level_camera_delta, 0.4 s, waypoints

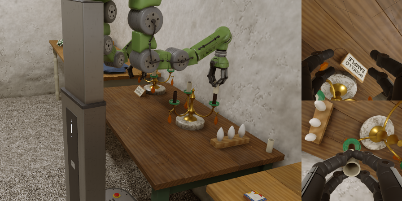R 374 453 1540, 0 100 -1, -79 0 61, 0, tips 19 -4 147, 18 8 146, -18 6 146, -18 -7 145. L -63 562 1984, 0 100 0, -93 0 37, 63, tips 19 40 147, 18 -39 146, -18 -40 147, -18 40 146. Base. Camera 722, 2 34 94, 100 -5 0

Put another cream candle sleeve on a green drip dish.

R500546499498500503501t499509495i500487494m500489495r500509496 L500500500500500500501t500499500i500500500m500500500r500500500 B500500500
